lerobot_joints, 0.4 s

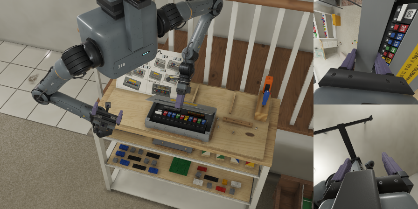R joints -43 23 -21 131 44 72 143, 240 -246 582, 38 0 92, 73 61 -31, 94. L joints -43 78 -45 126 15 -4 108, 136 229 203, 38 -58 -72, -39 61 -69, 55. Torso joints 716. Base. Camera 1145 -676 1625, -56 41 -72, 62 78 -3
{"right_j1.pos": -43.2, "right_j2.pos": 22.7, "right_j3.pos": -20.7, "right_j4.pos": 130.5, "right_j5.pos": 44.1, "right_j6.pos": 72.5, "right_j7.pos": 142.8, "right_grip.pos": 100, "left_j1.pos": -42.7, "left_j2.pos": 77.9, "left_j3.pos": -44.7, "left_j4.pos": 125.8, "left_j5.pos": 15.1, "left_j6.pos": -3.8, "left_j7.pos": 108.2, "left_grip.pos": 58, "t1.pos": 715.8, "forward.pos": 0.0, "left.pos": 0.0, "turn_left.pos": 0.0}

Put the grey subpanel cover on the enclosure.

{"right_j1.pos": -43.1, "right_j2.pos": 22.6, "right_j3.pos": -20.8, "right_j4.pos": 130.5, "right_j5.pos": 44.1, "right_j6.pos": 72.5, "right_j7.pos": 142.8, "right_grip.pos": 100, "left_j1.pos": -40.8, "left_j2.pos": 74.6, "left_j3.pos": -44.6, "left_j4.pos": 123.4, "left_j5.pos": 12.0, "left_j6.pos": -6.0, "left_j7.pos": 107.9, "left_grip.pos": 48, "t1.pos": 716.1, "forward.pos": 0.0, "left.pos": -0.2, "turn_left.pos": 0.0}
